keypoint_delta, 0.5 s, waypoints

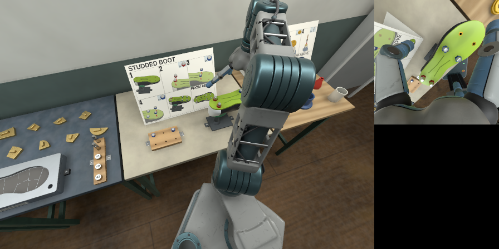R 209 460 500, 0 100 0, 20 0 -98, 139, tips 0 -78 158, 124 0 138, 0 80 158, -124 0 139. Base. Head 25 57. Camera 1493, 0 84 54, 100 0 0

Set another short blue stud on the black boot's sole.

R359500448420500382580500617t500524500i500500500m500479500r499500500 B500500500
